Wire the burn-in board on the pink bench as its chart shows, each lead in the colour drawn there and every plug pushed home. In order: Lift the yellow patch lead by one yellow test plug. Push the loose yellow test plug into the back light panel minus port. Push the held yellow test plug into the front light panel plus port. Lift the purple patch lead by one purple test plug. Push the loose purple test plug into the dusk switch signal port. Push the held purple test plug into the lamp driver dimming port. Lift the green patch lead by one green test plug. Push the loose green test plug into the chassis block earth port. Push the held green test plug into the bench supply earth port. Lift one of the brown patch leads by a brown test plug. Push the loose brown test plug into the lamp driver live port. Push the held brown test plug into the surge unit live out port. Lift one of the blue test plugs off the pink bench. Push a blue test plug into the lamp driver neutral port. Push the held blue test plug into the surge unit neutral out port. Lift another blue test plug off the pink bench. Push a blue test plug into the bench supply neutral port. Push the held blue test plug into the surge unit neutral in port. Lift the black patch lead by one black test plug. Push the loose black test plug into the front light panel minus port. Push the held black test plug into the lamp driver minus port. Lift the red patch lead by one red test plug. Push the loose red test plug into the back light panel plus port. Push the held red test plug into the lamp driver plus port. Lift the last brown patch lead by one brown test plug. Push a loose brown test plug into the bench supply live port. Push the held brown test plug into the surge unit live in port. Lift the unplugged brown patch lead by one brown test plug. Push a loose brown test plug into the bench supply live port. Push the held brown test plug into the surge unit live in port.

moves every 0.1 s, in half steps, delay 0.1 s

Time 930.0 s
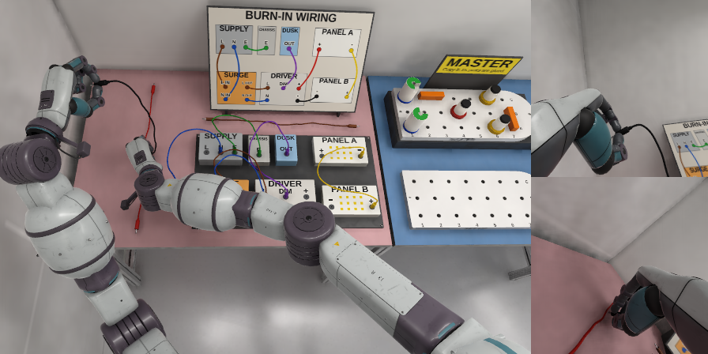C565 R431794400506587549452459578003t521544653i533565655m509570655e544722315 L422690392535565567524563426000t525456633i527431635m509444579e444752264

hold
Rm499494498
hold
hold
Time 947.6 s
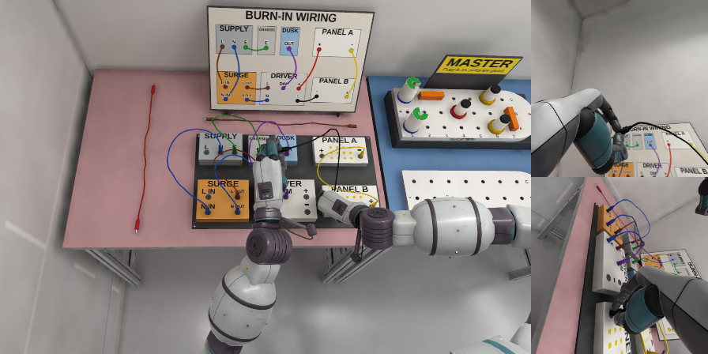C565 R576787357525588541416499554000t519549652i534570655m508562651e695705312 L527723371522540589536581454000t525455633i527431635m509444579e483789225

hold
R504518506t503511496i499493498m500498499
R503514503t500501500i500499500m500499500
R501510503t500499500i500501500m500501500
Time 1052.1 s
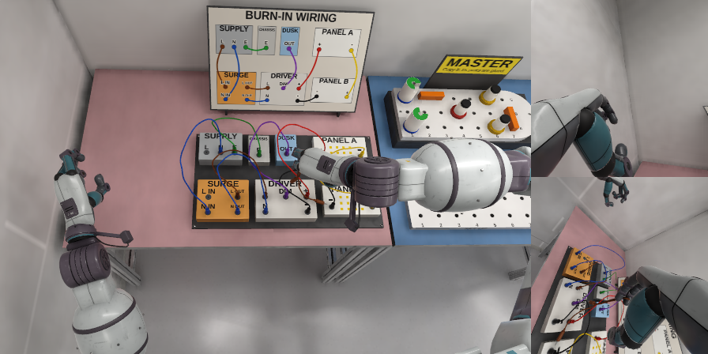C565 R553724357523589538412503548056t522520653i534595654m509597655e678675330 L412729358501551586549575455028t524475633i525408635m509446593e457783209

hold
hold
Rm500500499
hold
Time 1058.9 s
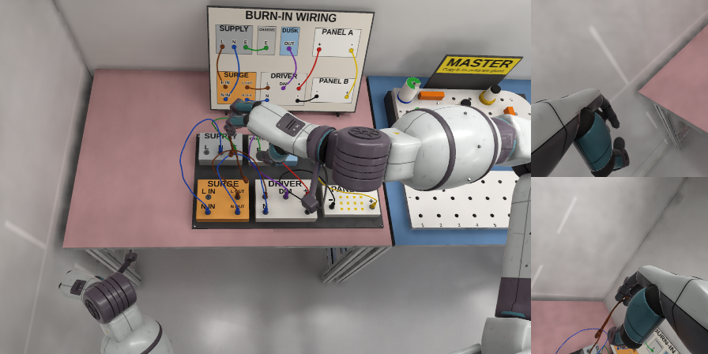C565 R505674348467590527431457558055t521520653i533596655m509596654e652663342 L409781292500600500597500476010t525464633i526420635m509446593e476790198

R414504496e411496521
R412500495e411494516
R412498495e412494512
R414502496i500500501e413496510
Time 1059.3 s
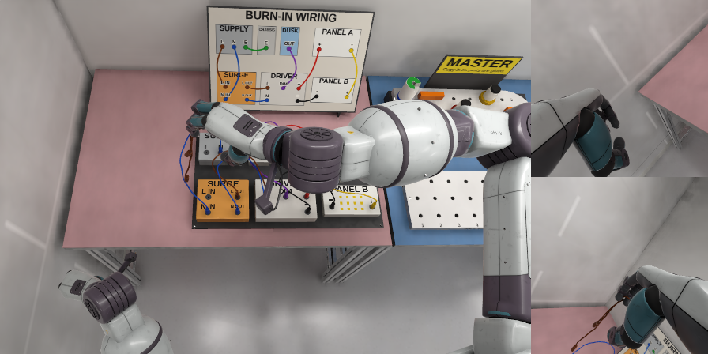C565 R487675347467590527431457558056t522520653i533596654m509596654e633661346 L409781292500600500597500476010t525464633i526420635m509446593e476790198

R414506496m501500501e414498509
R414502496e415496505
R412498495e415498500
R412500495e416496497
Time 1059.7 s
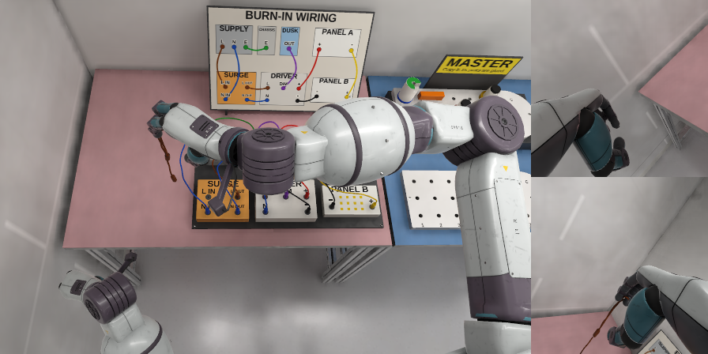C565 R470675347467590527431457558056t522520653i533596655m510596655e615660348 L409781292500600500597500476010t525464633i526420635m509446593e476790198

R415504494e419496494
R414502496i501499500e420498492
R414502496m499501499e419500487
R414502496i500500499e422500486
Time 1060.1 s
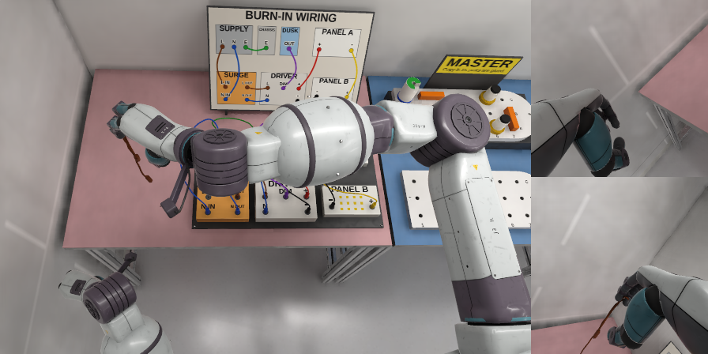C565 R452675346467590528431457558055t522520653i534596655m510596655e598659347 L409781292500600500597500476010t525464633i526420635m509446593e475790198

R419506495e427500484
R423512495e431506485
R431520496e440512484
R441530497e447518487
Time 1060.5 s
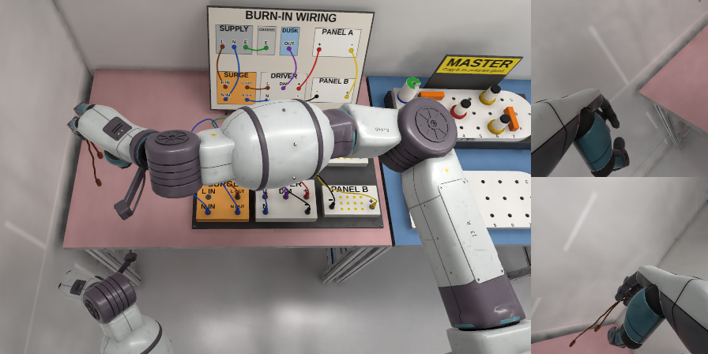C565 R435677345467590527431457558056t521520653i534595654m509596654e582659343 L409781292500600500597500476010t525464633i526420635m509446593e476790198

R452538497e459522489
R463546497m500499500e469526493
R473544498i500500501e481526495
R482546498e486528497
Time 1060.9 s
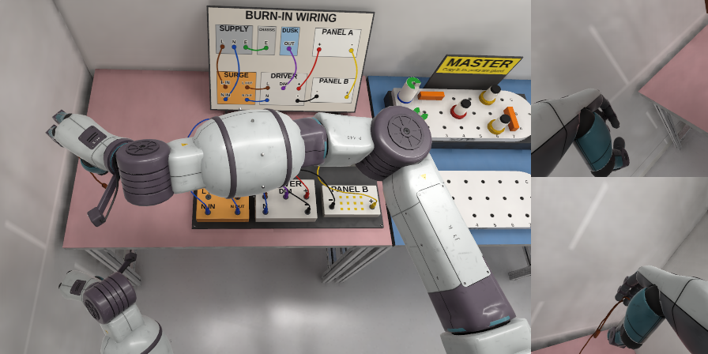C565 R424684344467590528431457558056t522520653i534595654m509596654e572663341 L409781292500600500597500476010t525464633i526420635m509446593e476790198

R488548498i499500501e492530499
R491548497m501500501e496528500
R492548499e496528500
R492548499i500500499e496530500
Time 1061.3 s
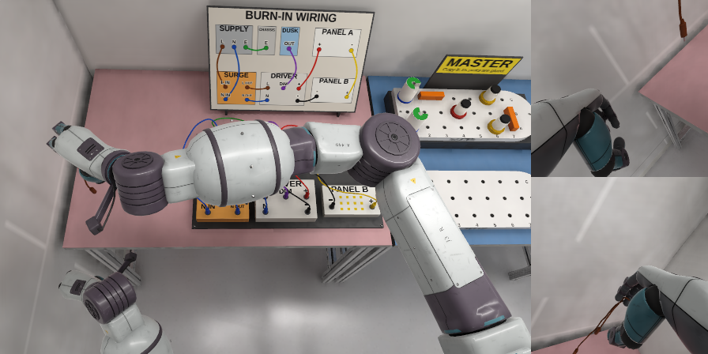C565 R421694344467590528431457558055t522520653i533596655m509595654e570668340 L409781292500600500597500476010t525464633i526420635m509446593e476790198

R492546497e496528499
R492546497e496526499
R494546498m500501500e496526499
R496546499e498528499
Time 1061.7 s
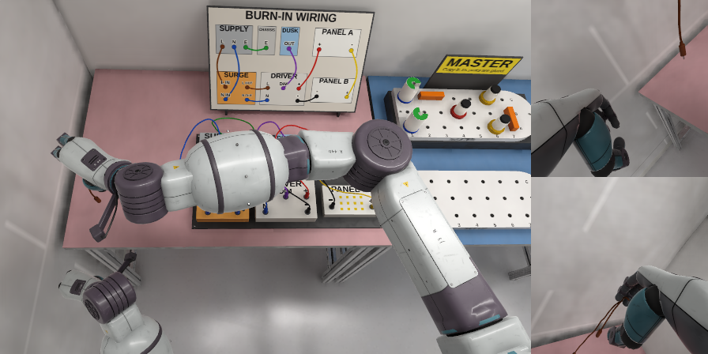C565 R419703343467590528431456558055t522520653i533596654m510595655e569674340 L409781292500600500597500476010t525464633i526420635m509446593e476790198

R496542499e500526500
R498540499e501524498
R500540500m499501499e500524500
R500538500e503522499
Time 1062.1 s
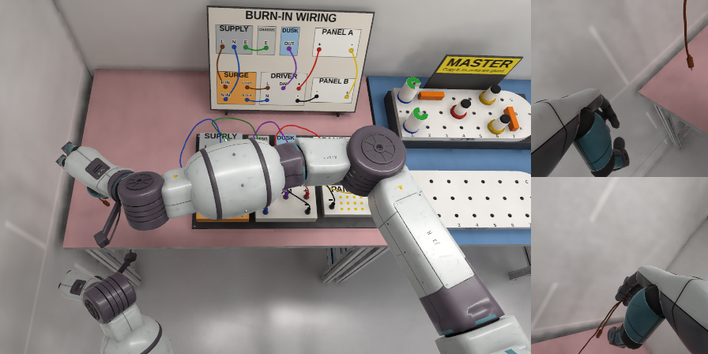C565 R419712343467590528431457558055t522520653i533596654m509596655e568679340 L409781292500600500597500476010t525464633i526420635m509446593e476790198

R501542503e502524501
R502542507501500498500i501500500e501522498
R503548510501500496500e501522498
R503550514502500494500m501499501e499518497
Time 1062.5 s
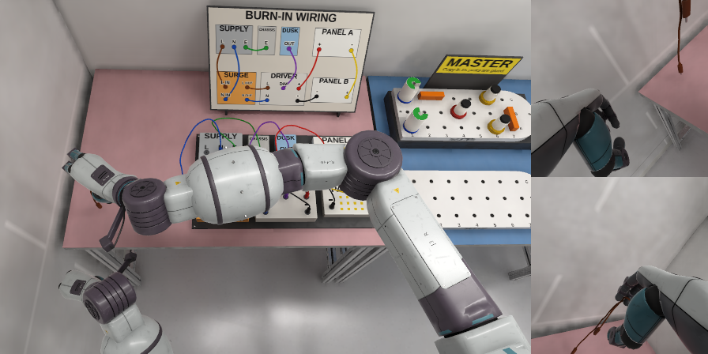C565 R419721344467590528431457558056t522520653i534596654m508597654e568684340 L409781292500600500597500476010t525464633i526420635m509446593e476790198

R503554520502500490500e496514499
R505558525503500486500i500501501e492510497
R507558528503500486500i499501501
R508556531505502487500e495536492
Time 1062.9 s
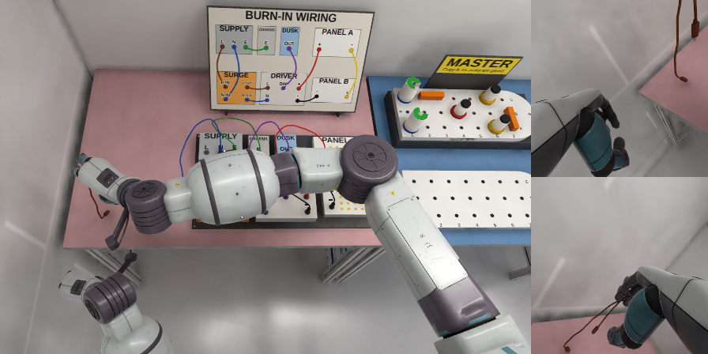C565 R420732348473592529428461557055t522520653i534596655m509596655e567687339 L409781292500600500597500476010t525464633i526420635m509446593e476790198

R510558531504502484500e493548491
R508560531504502484500i500499500e491536490
R507558533504500484500i500499499e489516494
R506556530506500485500e488518491
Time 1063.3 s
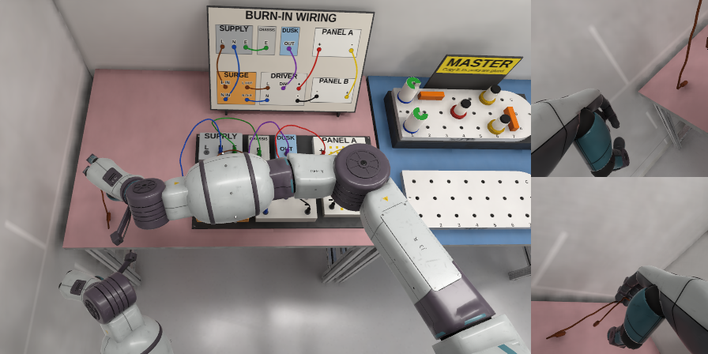C565 R422744354484593532425467557056t521520653i534596655m509595655e566694337 L409781292500600500597500476010t525464633i526420635m509446593e476790198

R506544524504500489500e493526491
R504520512
Rm499501499
hold
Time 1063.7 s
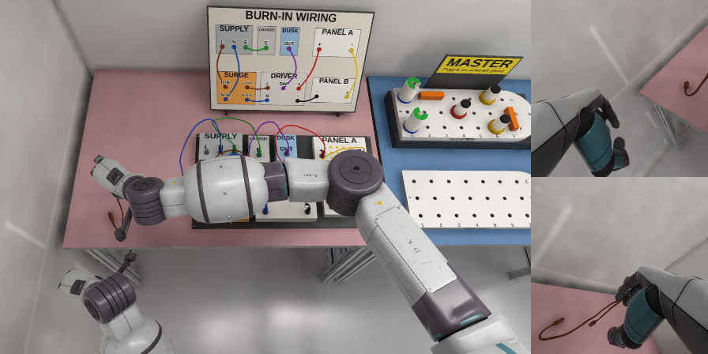C565 R424752359491594534422472556055t522520653i534596654m509595655e564698336 L409781292500600500597500476010t525464633i526420635m509446593e476790198

hold
hold
hold
R503522516500500494500m501500501
